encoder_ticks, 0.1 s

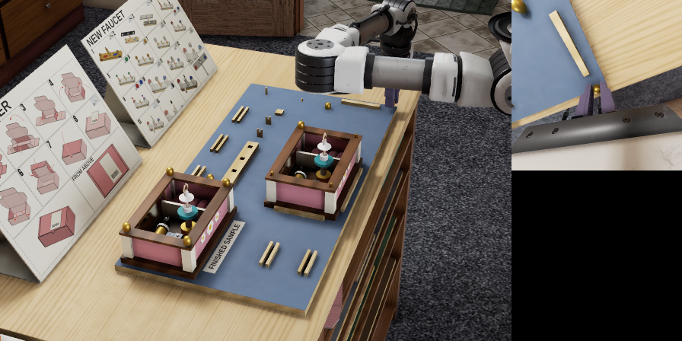R joints -25 90 96 122 -88 -85 -96, 573 -238 40, -1 0 -100, -1 -100 0, 14. Torso joints 657. Base. Camera -72 1401 1060, 44 -69 -57, -86 -52 -2
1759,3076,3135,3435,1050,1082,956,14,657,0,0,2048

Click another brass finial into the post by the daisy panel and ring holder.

1722,3104,3094,3463,1005,1062,968,8,661,0,0,2048
